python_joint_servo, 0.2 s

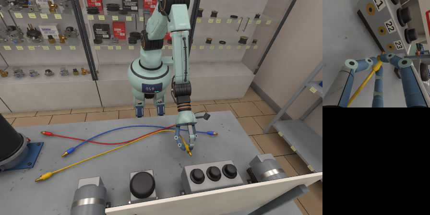R joints -10 35 115 17 -32 52, 620 80 923, 81 0 -58, 28 -88 38, 15, tips 0 -6 144, 15 9 146, -15 17 148. Torso joints 278. Base. Camera 953 -137 1480, -71 17 -68, 17 98 7
arm.servo_j([-0.176, 0.606, 2.007, 0.291, -0.567, 0.913])
arm.gripper.move(0.015)
arm.move_thumb(0.000, -0.006, 0.144)
arm.move_index(0.015, 0.009, 0.146)
arm.move_middle(-0.015, 0.017, 0.148)
torso.move(0.278)
base.move(0.000, 0.000, 0.000)

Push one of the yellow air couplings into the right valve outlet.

arm.servo_j([-0.203, 0.637, 1.938, 0.533, -0.554, 0.774])
arm.gripper.move(0.000)
arm.move_thumb(0.000, 0.005, 0.136)
arm.move_middle(0.002, -0.003, 0.136)
